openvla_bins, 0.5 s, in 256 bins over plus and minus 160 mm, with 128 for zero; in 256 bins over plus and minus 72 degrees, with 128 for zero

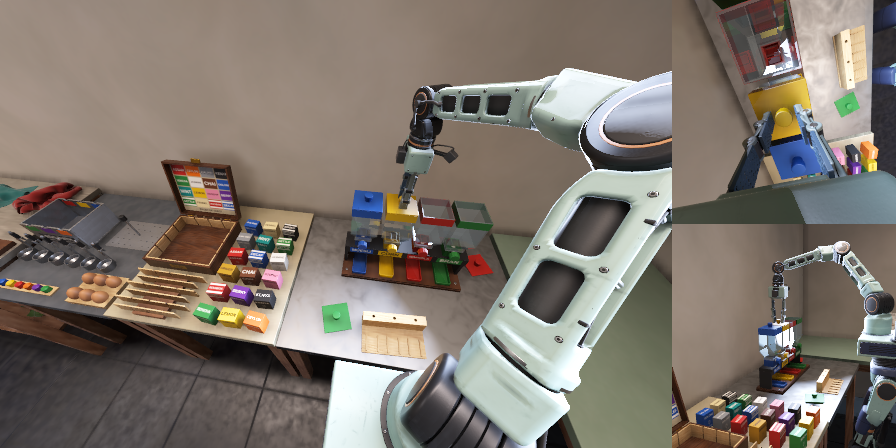R 213 -82 704, -1 68 74, -15 73 -67, 38. Base. Camera 831, 0 -68 -74

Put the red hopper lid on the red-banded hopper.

129 115 114 128 128 128 86 128 128 128
